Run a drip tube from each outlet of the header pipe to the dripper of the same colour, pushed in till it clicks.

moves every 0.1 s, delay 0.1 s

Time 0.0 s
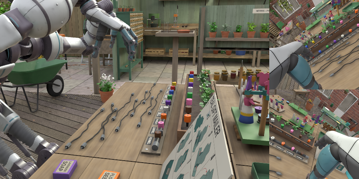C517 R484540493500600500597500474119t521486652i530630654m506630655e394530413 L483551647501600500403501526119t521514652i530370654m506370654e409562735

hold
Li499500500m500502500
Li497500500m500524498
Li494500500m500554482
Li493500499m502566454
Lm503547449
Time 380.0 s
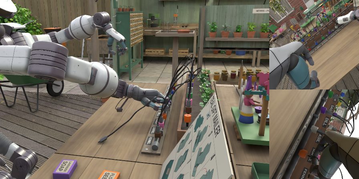C517 R537606530565521426575500566000t524543633i527570636m509556578e434541462 L473568665500600500407500537009t524463633i526420635m509446593e353551721

R500503500
R500504500
R499503500
R496502501
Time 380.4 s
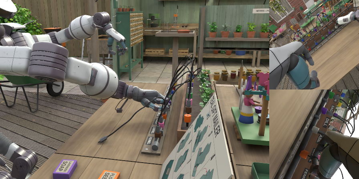C517 R537607530564521426575500566000t524543633i527570636m509556578e434542462 L473568665500600500407500537009t524463633i526420635m509446593e353551721

R494502502t502516492i504483489m500500501
R494502502t503519489i505480486
R496501502
R497502501
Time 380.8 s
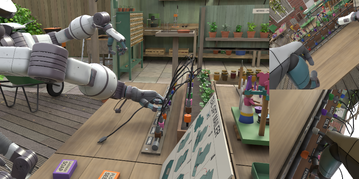C517 R535607530565520427575499566000t525544634i527570636m509556579e434543461 L473568665500600500407500537009t524463633i526420635m509446593e353551721

R498503501t503522487i505477484
R500504500t503525486i506475482
R501505500t504527483i507473479e501499503
R502505500t504528482i507472478
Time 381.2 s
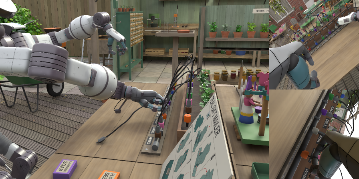C517 R535608530565520426575499566000t525544634i527570636m509556579e434543462 L473568665500600500407500537009t524463633i526420635m509446593e353551721

R501505500
R501507500
hold
R500507500
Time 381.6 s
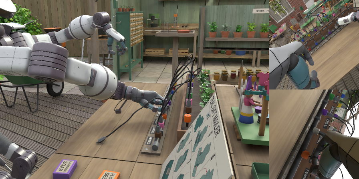C517 R536608530565521426575499566000t524544633i527570636m509556579e434543462 L473568665500600500407500537009t524463633i526420635m509446593e352551721

hold
hold
R500504500t502515492i503484490
R499503500t500499500i500499500
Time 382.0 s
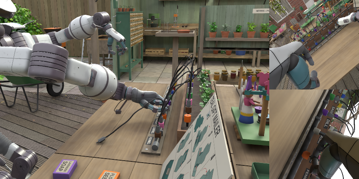C517 R536609530565520426575499566000t524544633i527570636m509556579e434543462 L473568665500600500407500537009t524463633i526420635m509446593e352551721

R499502499i499500500
R497500499i497501499
R499492498t500499500
R500486498t500499500i499501500
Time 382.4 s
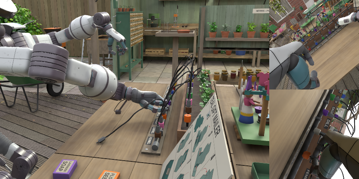C517 R535608530565521427575500566001t524543634i527572637m509556579e434542461 L473568665500600500407500537009t524463633i526420635m509446593e352551721

R502486497t500495500i499505500m500500501
R503489496t500495499i499507499m500499506e499491498
R503493497t500497500i499505499m500500507
Rt501500500i500502499m500500507
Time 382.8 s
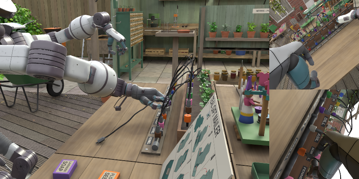C517 R536604529565521426575500566007t524539633i526576636m509556581e434540460 L473568665500600500407500537009t524463633i526420635m509446593e352551721

Rt500501500m500500507
Rt500503500i500498500m500498507
Rt500506500i501495500
Rt500505500
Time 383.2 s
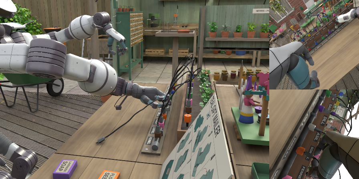C517 R536603529565521426575500566006t524540633i526577635m509554592e434539460 L473568665500600500407500537009t524463633i526420635m509446593e352551721

Ri501495500
Rt500502500i500495500
Rt500503500i500495500
Rt500503500i500495500
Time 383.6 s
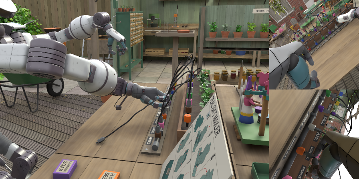C517 R536603529565521426575500566000t524544633i527571636m509554593e434539460 L473568665500600500407500537009t524463633i526420635m509446593e352551721

Rt500504500i501495500
Rt500505499i501495499
Rt500505499i500499499
Rt501506496i501493496m500500499
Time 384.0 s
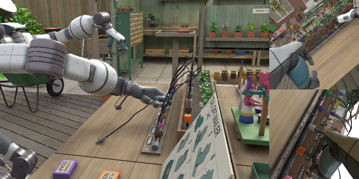C517 R536603529565521426575500566000t524546634i528567637m509554593e434539460 L473568665500600500407500537009t524463633i526420635m509446593e352551721

Rt503517490i504483489m500500497
Rt505526483i506474482m500499496
Rt505528481i506474480m500500496
R500501500m500500496
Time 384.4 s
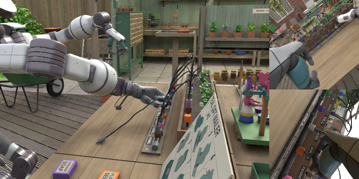C517 R536603528565521426575500566000t525550632i528564634m509553589e434539460 L473568665500600500407500537009t524463633i526420635m509446593e352551721

R500504500i506475481m500500496
R501507499m500500496
R501510499m500500496
R501513499m500500496
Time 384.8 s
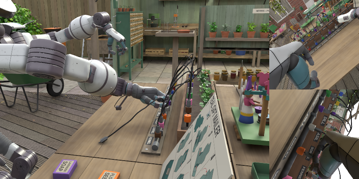C517 R536603528565520426575499566000t525550632i528564634m509554584e434540460 L473568665500600500407500537009t524463633i526420635m509446593e352551721

R501515499m500500496
R501517498m500501497
R502518498
R502519497m500502499
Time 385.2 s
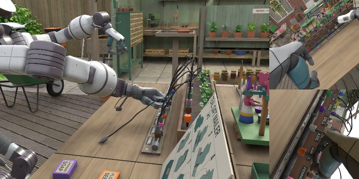C517 R536604529565521427575499566000t525550632i528564634m509554580e434541460 L472567665500600500407500537009t524463633i526420635m509446593e352551721

hold
hold
R500507499t505526482e501499502
R500500500t503518488i504483488m500499503e501495502 L503501498
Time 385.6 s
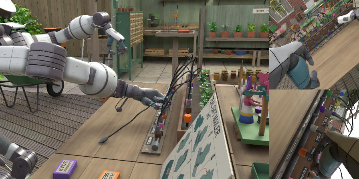C517 R537605529565521427575499566000t525550632i528564634m509556579e434541461 L472567666500600500407500537009t524463633i526420635m509446593e352551721

R501500500t501501497i501500497m500500507e501494503 L503501491500501500500
R499500501t499488502i498513501m500499512e501498503 L501501482
R494500506t500486502i498516501m500499510 L500502466501503500500
R488498512t500487502i498514501 L501503452501505500500
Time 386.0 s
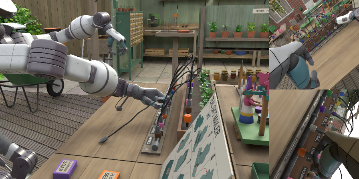C517 R537604529564521426575500566000t524547632i528569634m509555586e434540461 L473568662500600500408500538009t524463633i526420635m509446593e354551720

R477492521t500495500i499505500m499500503e502493507 L502503442501507499500
R465486527t500500499e503491510 L502504440501508499500
R456477522502502502500i500498500e500487502 L501504439501509499500
R454469511505504504500t500501500e496482492 L501504439501509499500
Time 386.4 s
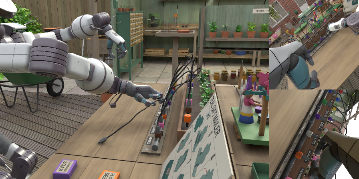C517 R527602537565521427575500566011t524536633i526581635m508554593e434538463 L475569639501600502411500546009t524463633i526420635m509446593e366545719

R461459494507506505500e491476481 L501504438501510499500
R469455480509507507500e486474472 L502505438501510499500
R473459467510508508500e481479462 L502506438501511498500
R474467458511509508500e476485455 L501506439501511498500e544482477
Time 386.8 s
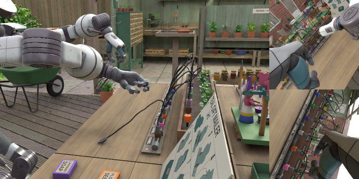C517 R509584534557535425580499560010t524537633i526580635m508554593e429527451 L476571609503600505420499560009t524463633i526420635m509446593e389537711

R474476452512509508500e472491452 L501506439501511498500e544480475
R473480450513509508500e469494451 L502506439501512498500
R472486449514510508500e466499450 L501509440501512499500
R473489449515510508500e463502451 L502509440500512498500
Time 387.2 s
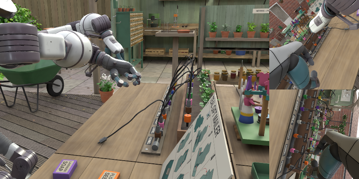C517 R497575514543554427586500550010t524537633i526580635m508554593e416524429 L478574583506600507432499573009t524463633i526420635m509446593e409529700

R473490449516510508500e459504451 L502509440500512498500
R472491448516511507500e456505453 L501510440501512498500
R472491448516511506500e452505454 L501510440501512498500
R472493448517510506500e449506458 L501512440500511498500
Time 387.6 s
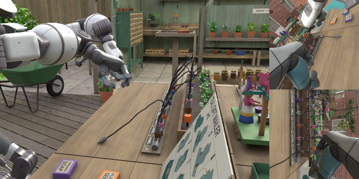C517 R485572493526573437593499537010t524537633i526580635m508554593e398526409 L479578557510599507446499584009t524463633i526420635m509446593e428524682

R472494449517510506500 L502513441500511498500
R472494449517510505500 L501514441500511498500
R472495448517510504500e440511466 L501517442500510498500
R472496447516510504500e437510469 L502519442500509497500e528504450
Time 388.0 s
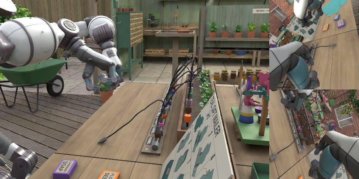C517 R474571474513587452597499525010t524537633i526580635m508554593e381530395 L481583535513599507458499591009t524463633i526420635m509446593e441524667

R471495447516509503500e436509474 L502521443500509498500e525506449
R470496448516509502500e432510476 L501524445500509498500e522507449
R470497448515508501500e432510483 L501529447499507498500e520514450
R470498447514508501500e433511488 L501533451499506498500e517519453
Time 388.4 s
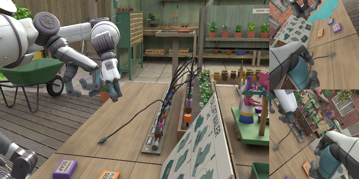C517 R462569452504596473599500512010t524537633i526580635m508554593e353534383 L482592510516599506471499596009t524463633i526420635m509446593e453526645

R470497447513507501500e435509491 L502534462499504498500e512519463
R470498448512507501500 L502533473500502499500e508517473
R473498454510506500500 L501525484e505514483
R477499462507504500500 L501515491e503510490
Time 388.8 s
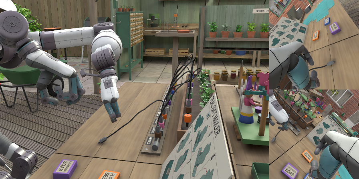C517 R448568427500600494600500500010t524537633i526580635m508554593e320539378 L483607492517598505477499597009t524463633i526420635m509446593e459535626

R484500474504502500500 L500508497e501505497
R491499484502501500500
R496500494501501500500
hold
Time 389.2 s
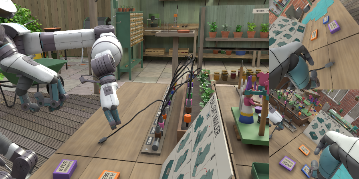C517 R442568418501600500600499497010t524537633i526580635m508554593e311540378 L483610490518598505477500597009t524463633i526420635m509446593e460536625

L501500500
R501500500
hold
hold
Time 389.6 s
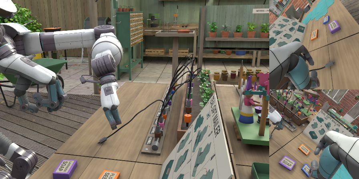C517 R442568418500600500600500497010t524537633i526580635m508554593e311540378 L483610490518598505477500597009t524463633i526420635m509446593e460536625

L494504498
L488510495
L482517493500499499500
L480522492500498499500
